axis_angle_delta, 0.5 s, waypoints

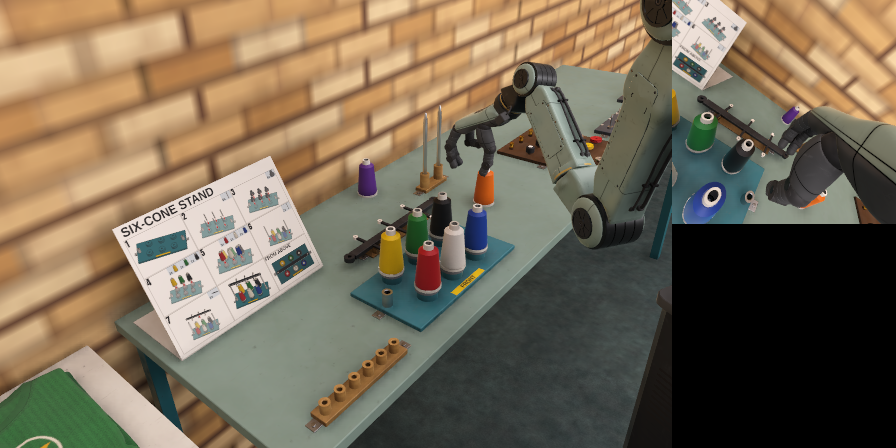R 576 9 1036, 3 2 -100, 91 40 4, 56, tips 20 19 149, 30 93 150, 8 94 150, -13 49 79. Base. Camera -510 750 1667, 81 -29 -52, -37 -93 -7

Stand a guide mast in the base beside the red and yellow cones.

position: 18.5 -6.2 3.9; rotation: 0.01 -0.12 -0.99 17.7; gripper: 5.6; thumb: 0.0 0.1 0.0; index: 0.0 0.0 0.0; middle: 0.0 0.0 0.0; ring: 0.0 0.0 0.0
base: 0.0 0.0 0.0
